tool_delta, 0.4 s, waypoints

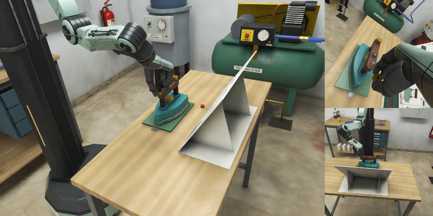R -46 437 812, -3 100 -6, 65 6 76, 14, tips 19 41 148, 31 75 149, 8 74 149, -13 52 67. Base. Camera 1433, -4 54 84, 100 7 0

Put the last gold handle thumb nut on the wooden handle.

R525541485494500446487t503522492i497488496m500489495r500500500 B500500500
